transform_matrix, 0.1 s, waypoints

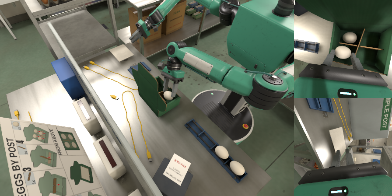R 598 -507 86, 90 7 -42, 42 3 91, 17. L 628 -35 74, 34 34 -88, 8 -94 -34, 54. Base. Camera 967 360 726, -28 -52 -81, -87 49 -2
right matrix: -0.077 0.423 0.903 0.598 0.997 0.027 0.072 -0.507 0.006 0.906 -0.424 0.086; gripper: 0.017
left matrix: 0.938 0.080 0.337 0.628 -0.043 -0.939 0.342 -0.035 0.344 -0.336 -0.877 0.074; gripper: 0.054
base: 0.000 0.000 0.000

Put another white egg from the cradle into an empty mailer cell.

right matrix: -0.073 0.424 0.903 0.598 0.997 0.025 0.069 -0.507 0.006 0.905 -0.424 0.086
left matrix: 0.934 0.083 0.346 0.629 0.003 -0.974 0.225 -0.039 0.356 -0.209 -0.911 0.064; gripper: 0.052
